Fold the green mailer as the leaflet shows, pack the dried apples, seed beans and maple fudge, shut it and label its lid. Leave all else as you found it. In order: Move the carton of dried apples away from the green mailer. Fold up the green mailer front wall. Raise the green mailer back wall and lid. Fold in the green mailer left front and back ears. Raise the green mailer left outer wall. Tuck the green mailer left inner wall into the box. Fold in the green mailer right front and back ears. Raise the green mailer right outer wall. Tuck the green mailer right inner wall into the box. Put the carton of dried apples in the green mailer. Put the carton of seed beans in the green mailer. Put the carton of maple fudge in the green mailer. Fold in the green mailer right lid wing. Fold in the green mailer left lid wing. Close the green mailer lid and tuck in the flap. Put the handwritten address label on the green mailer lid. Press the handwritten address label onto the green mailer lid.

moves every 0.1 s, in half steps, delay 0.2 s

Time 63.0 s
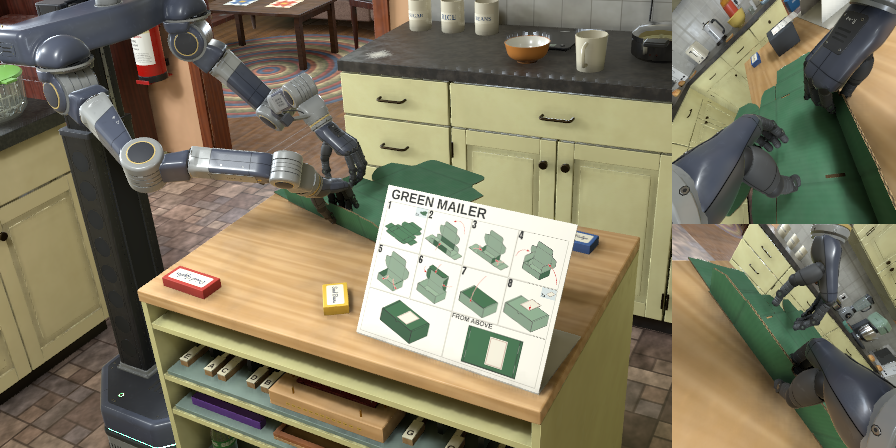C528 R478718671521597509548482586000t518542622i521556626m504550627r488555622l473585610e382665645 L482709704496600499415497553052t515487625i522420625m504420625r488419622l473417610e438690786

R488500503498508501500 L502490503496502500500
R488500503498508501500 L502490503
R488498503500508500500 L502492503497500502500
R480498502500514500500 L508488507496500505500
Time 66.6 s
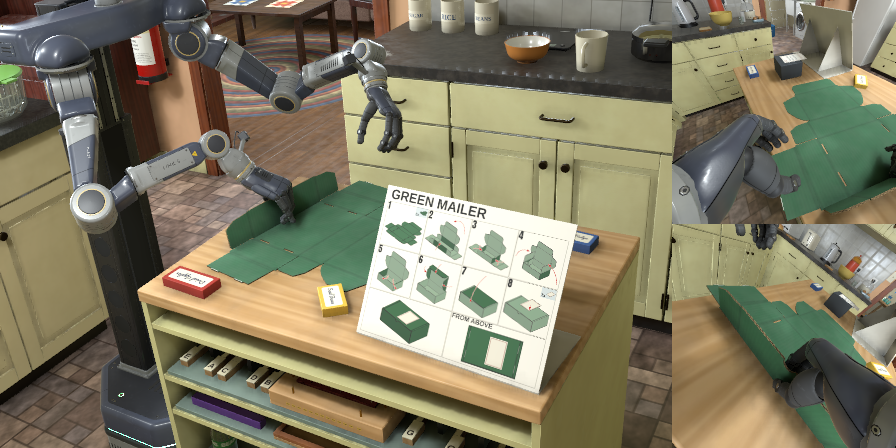C528 R447719682511599511596493474000t520542623i521556626m504548625r488555622l472587610e350687643 L503691714459585465426491567052t515487625i522420625m504420625r488419622l473417610e448679790

hold
R498500501
R498496501
R497492499503498501500
R496490498503494501500
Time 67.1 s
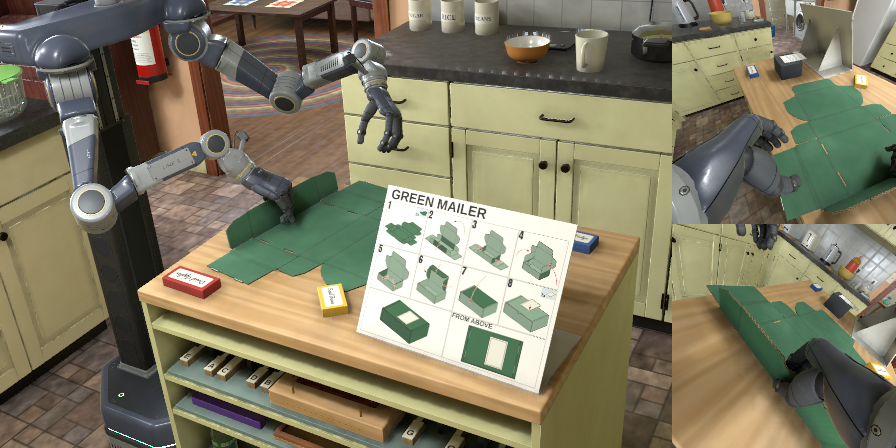C528 R447719682511599511596492474000t520542623i521556626m504548625r488555622l472587610e350687643 L503691714459585465426491567052t515487625i522420625m504420625r488419622l473417610e448679790

R494492494500492500500
R492494491500488500500
R492498491502486499500
R492500491502486499500e488484484
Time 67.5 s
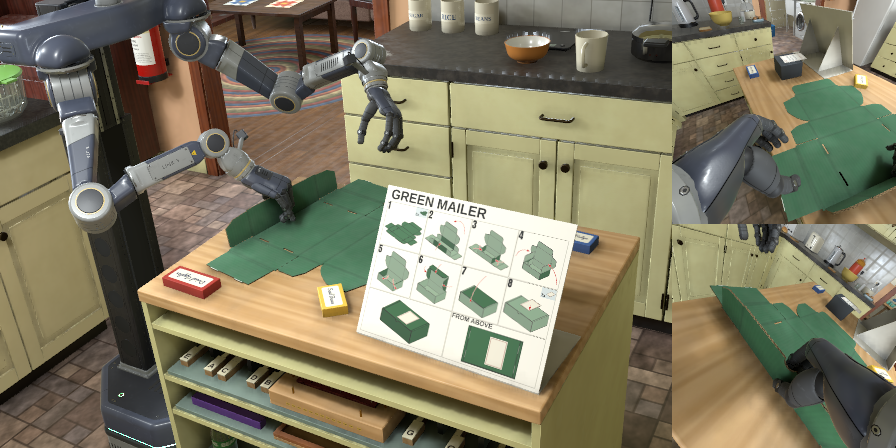C528 R447718681510599511597493478000t520542622i520556626m504547625r488555622l472587610e349686642 L503691714459585465426491567052t515487625i522420625m504420625r488419622l473417610e448679790

R492500491500486500500
R493498488500486500500
R494500490501486502500
R492500491501486502500
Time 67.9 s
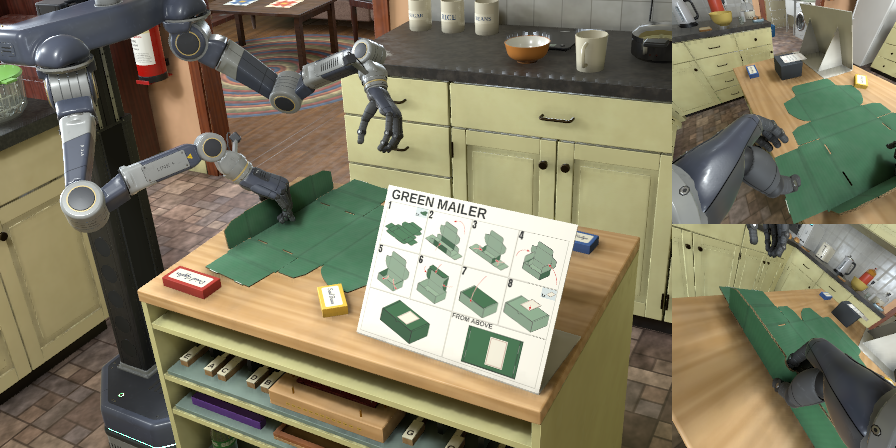C528 R445718679509599512599492489000t521542622i520557626m504547625r488555622l472587610e346683639 L503691714459585465426491567052t515487625i522420625m504420625r488419622l473417610e448679790

R494500494503490501500
R495500496
R497500499500500500500
hold
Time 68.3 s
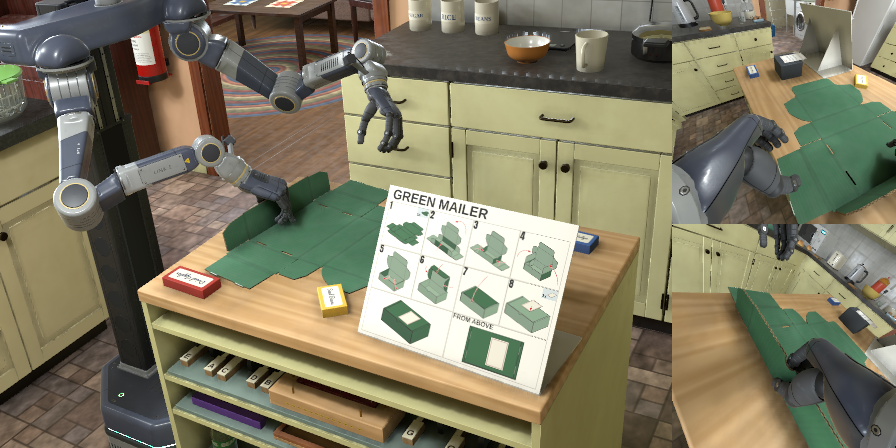C528 R444718677507599514600493498000t522543622i520557627m504546625r488555622l472587610e344681636 L503691714459584465426491567052t515487625i522420625m504420625r488419622l473417610e448679790

Ri500491497m501487492
Ri501494497m499511506
Rm498514507
Rt498529482i500490496m497517506
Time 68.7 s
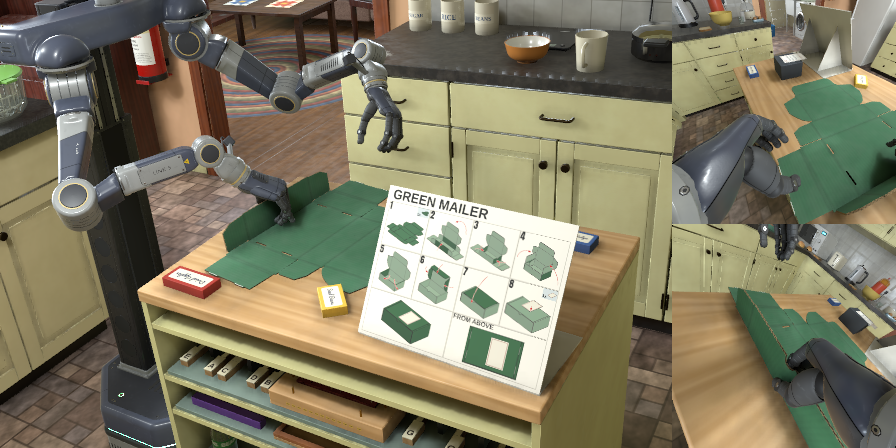C528 R444718677507599513600493498000t522543622i520558627m504546625r488555622l472587610e344681636 L503691714459585465426491567052t515487625i522420625m504420625r488419622l473417610e448679790

Rt497523486i499483495m497514505
Rt497521487m498512505
Ri500481494m499507504
hold
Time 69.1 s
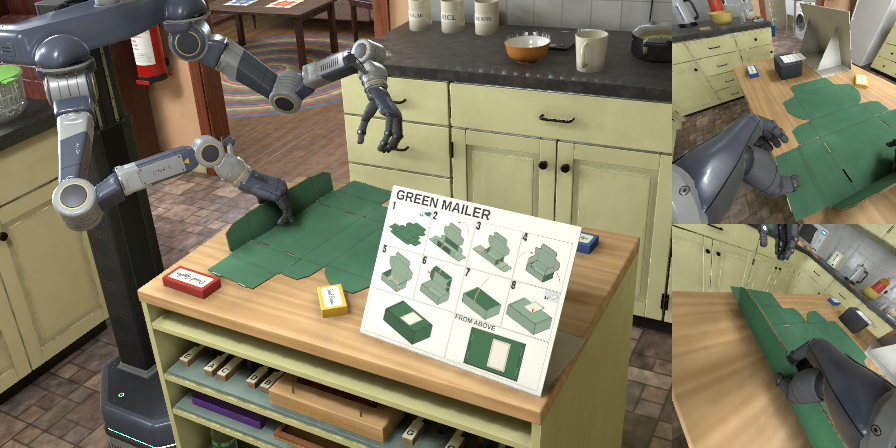C528 R444718677507599513600493498000t522550620i521565628m503555629r488555622l472587610e344681636 L503691714459585465426491567052t515487625i522420625m504420625r488419622l473417610e448679790

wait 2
Rt499492503i500495498m501506499
Rt498487505i500486496m503510500
Rt497483506m504510500
Rt496487504m504508499
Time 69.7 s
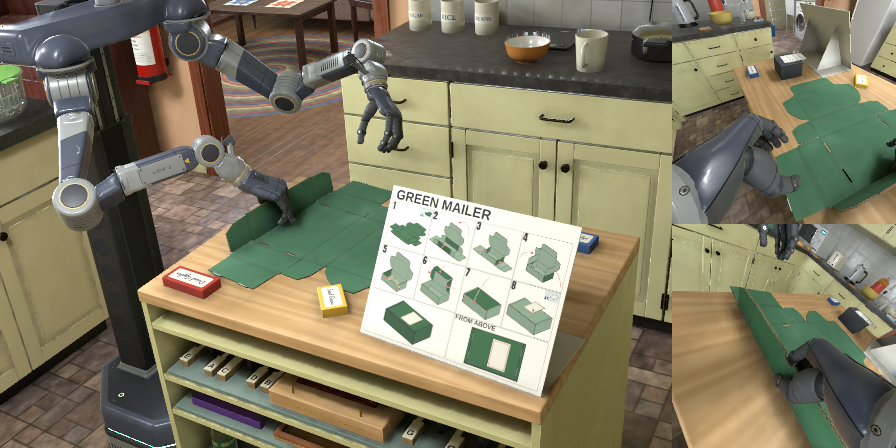C528 R444718677507599513600493498000t523549620i521565627m503554629r488555622l472587610e344681636 L503691714459585465426491567052t515487625i522420625m504420625r488419622l473417610e448679790

Rt499498500i500491497m499495496
Rt502512496i499491497m498491497
Rt504518494i499491497
hold
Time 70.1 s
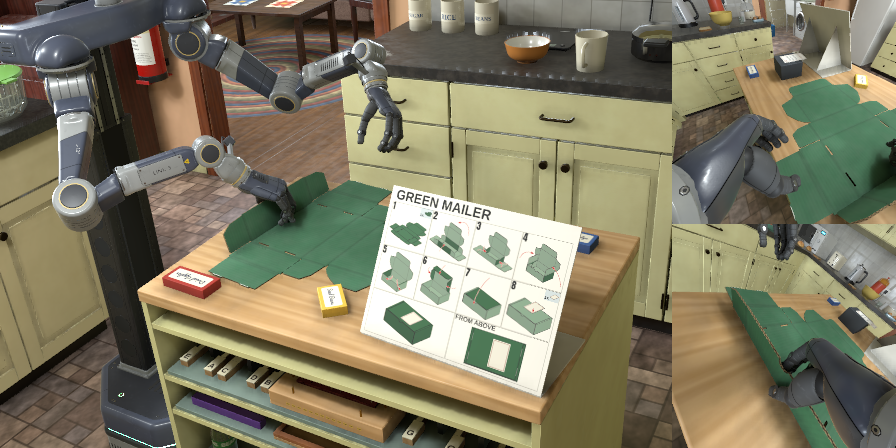C528 R444718677508599513600493498012t520532626i521557625m506561627r488555622l472587610e344681636 L503691714459585465426491567052t515487625i522420625m504420625r488419622l473417610e448679790

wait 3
R498498501m499499499
Ri500490496
hold
R497498502i499489496
hold
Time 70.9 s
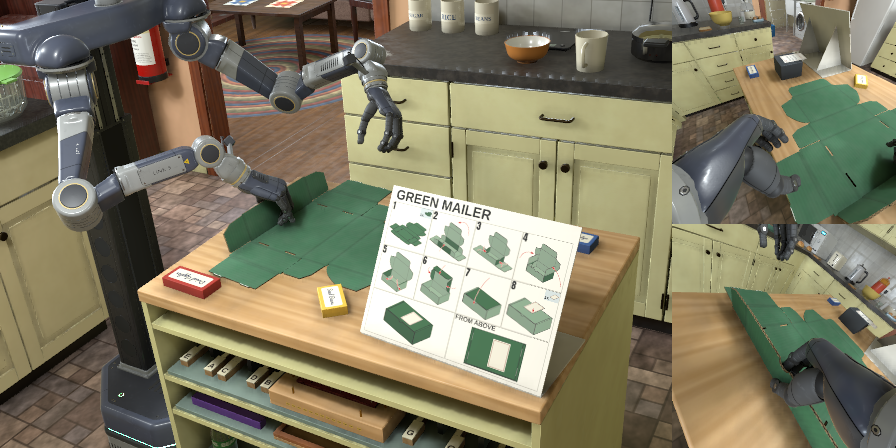C528 R444718677508599513600493498000t524540623i522556625m504554625r488555622l472587610e344681636 L503691714459585465426491567052t515487625i522420625m504420625r488419622l473417610e448679790

Ri499489496
L508510486503500489500
L526530462510504469500
L537546444516506456500
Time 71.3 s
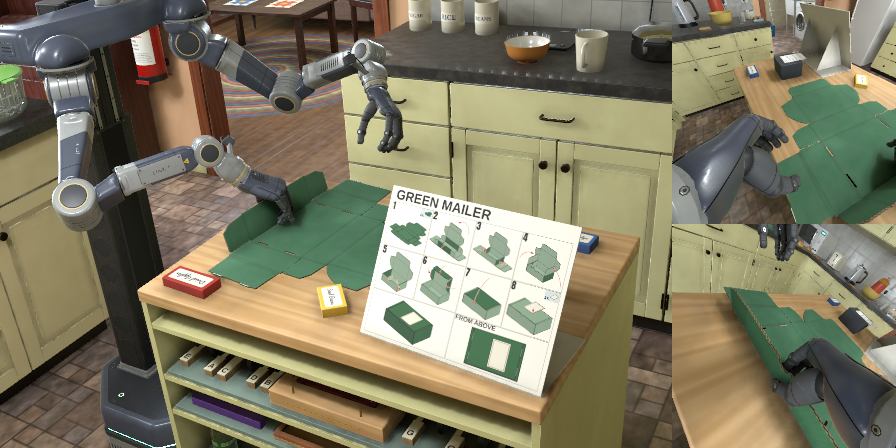C528 R444718677508599513600493498000t524540623i521556625m504554625r488555622l472587610e344681636 L504691714460585466426492566052t515487625i522420625m504420625r488419622l473417610e448679790

L541550439517506450500
L538552438516506449500
L539554440514506448500e497504471
L527564454512504456500
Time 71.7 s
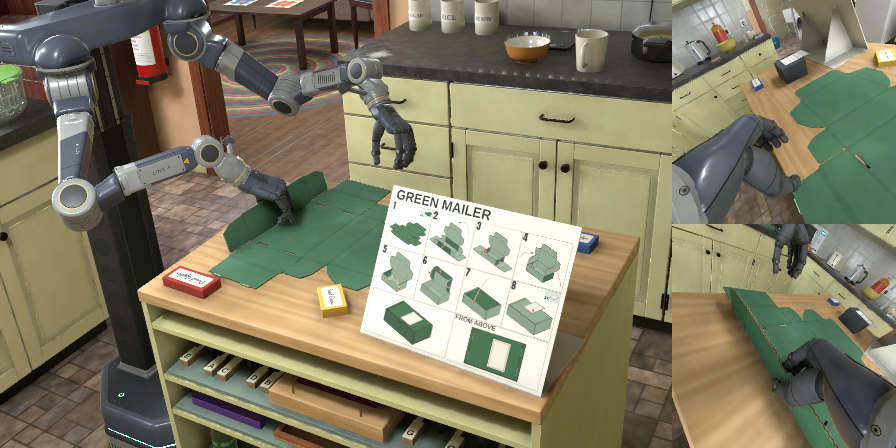C528 R444718677508599513600493498000t524540623i521556625m504554625r488555622l472587610e344681636 L513702703488597477429508570052t515487625i522420625m504420625r488419622l473417610e448679785

L506578483507502473500
L488568507504498486500
R500500504500504500500 L484534528501492495500
R501500506500508500500 L484506537499490498500
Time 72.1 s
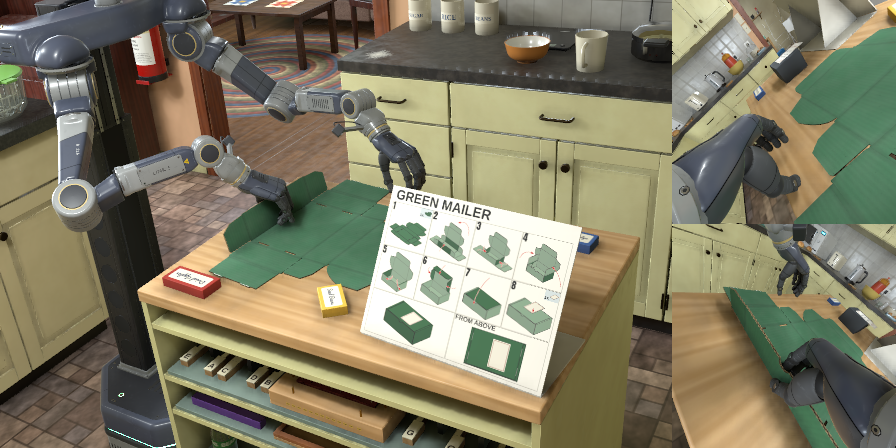C528 R444718677508599514600493498000t524540623i521556625m504554625r488555622l472587610e344681636 L518717695513598485434520573052t515487625i522420625m504420625r488419622l473417610e445682781

R501500506501510502500 L484502540500488500500
R500500504501510502500 L485502539500488500500
R500500504500508500500 L486502536500488500500
R501502506500508500500 L487502533500488500500
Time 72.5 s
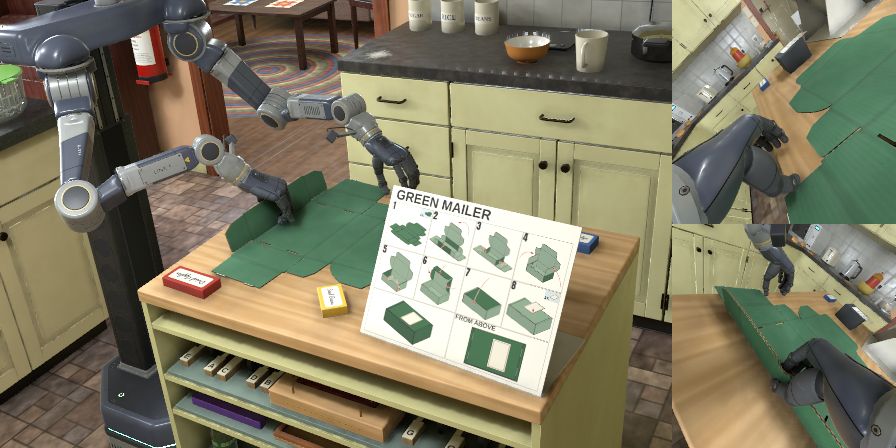C528 R445718678508599514599493492000t524540623i521555625m504554625r488555622l472587610e345683638 L515719703516598486429521567050t515485625i522420625m504420625r488419622l473417610e439689785

R503502505498508501500 L487502533501490502500t500503500
R503500505498510501500 L489502532501490502500t500504499
R503500505500510500500 L489502532500488500500
R501500506500508500500 L489500532500488500500t500505500
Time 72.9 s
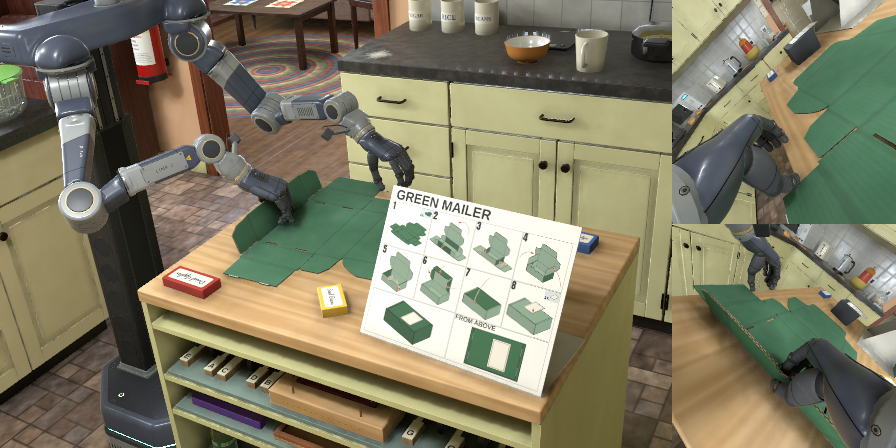C528 R445718679509599512598493484000t523540623i521555625m504554625r488555622l472587610e346685640 L513719711517598487423521560050t515484624i522420625m504420625r488419622l473417610e433694790

R501500506500508500500 L488500530500488500500
R503500505501510502500 L488498530500488500500
R502502503501510502500e514500504 L486500531500488500500t501502500
R502502503500508500500 L493488523500492500500
